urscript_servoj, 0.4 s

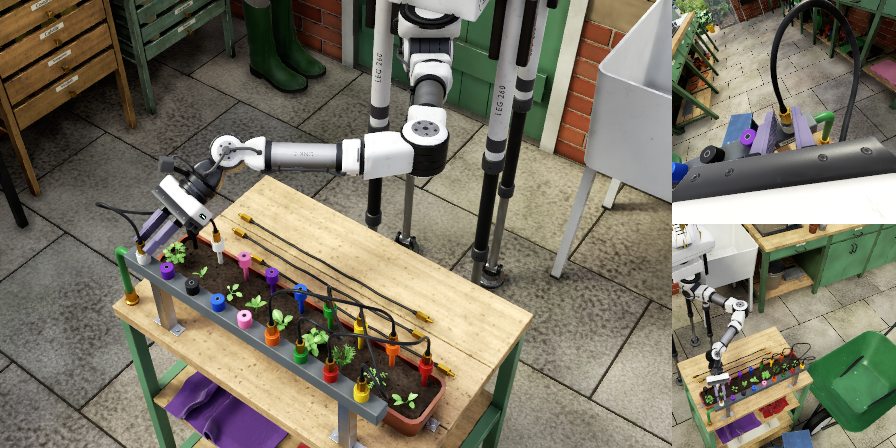R joints -25 94 88 90 135 49 -59, 940 -275 1058, 80 -37 -47, -42 -91 0, 23. Torso joints 638. Base. Camera 1743 503 2199, -63 -30 -72, -43 90 -1
servoj([-0.4398, 1.6468, 1.5307, 1.5786, 2.3481, 0.8611, -1.0227])
rq_move(203)
set_torso([0.638])
set_base([0.000, 0.000, 0.0000])

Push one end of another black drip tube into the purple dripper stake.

servoj([-0.4845, 1.6790, 1.5000, 1.6439, 2.3023, 0.8980, -1.0178])
set_base([0.000, 0.000, -0.0002])
